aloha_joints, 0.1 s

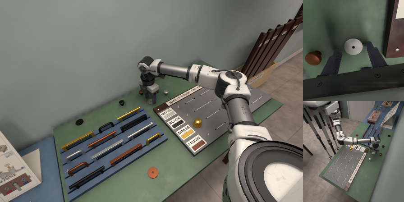R joints 50 87 -91 83 -93 89 114, 819 -88 23, 0 0 -100, -99 -15 0, 55. Torso joints 618. Base. Camera 281 173 613, 63 -31 -71, -52 -85 -8
[0.874, 1.511, -1.583, 1.442, -1.625, 1.550, 1.987, 0.50, 0.618, 0.000, 0.000, 0.000]

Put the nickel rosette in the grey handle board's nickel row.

[0.873, 1.500, -1.595, 1.441, -1.636, 1.538, 1.989, 0.50, 0.618, 0.000, 0.000, 0.000]
